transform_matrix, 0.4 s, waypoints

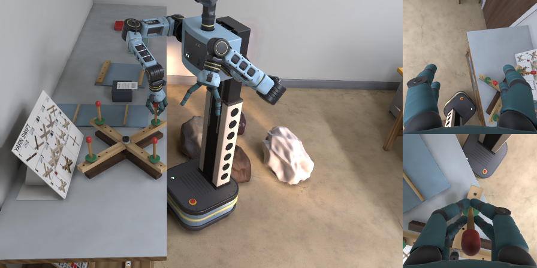R 358 64 156, -10 -7 -99, -54 84 0, 0, tips 19 -6 130, 19 7 130, -19 14 131, -19 -11 131. L 402 471 435, 42 24 -88, 73 -67 16, 112, tips 19 66 131, 19 -66 131, -19 -66 131, -19 66 131. Base. Camera 1086 1384 1196, -48 -63 -61, -83 56 7
right matrix: -0.833 -0.545 -0.100 0.358 -0.540 0.839 -0.070 0.064 0.122 -0.004 -0.993 0.156; gripper: 0.000; thumb: 0.019 -0.006 0.130; index: 0.019 0.007 0.130; middle: -0.019 0.014 0.131; ring: -0.019 -0.011 0.131
left matrix: 0.544 0.729 0.416 0.402 0.707 -0.665 0.241 0.471 0.452 0.163 -0.877 0.435; gripper: 0.112; thumb: 0.019 0.066 0.131; index: 0.019 -0.066 0.131; middle: -0.019 -0.066 0.131; ring: -0.019 0.066 0.131
base: 0.000 0.000 0.000

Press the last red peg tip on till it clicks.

right matrix: -0.831 -0.546 -0.101 0.359 -0.542 0.838 -0.071 0.064 0.123 -0.004 -0.992 0.157; gripper: 0.012; thumb: 0.019 -0.018 0.131; index: 0.019 0.018 0.131; middle: -0.019 0.019 0.131; ring: -0.019 -0.018 0.131
left matrix: 0.544 0.729 0.416 0.402 0.706 -0.666 0.242 0.471 0.454 0.162 -0.876 0.435
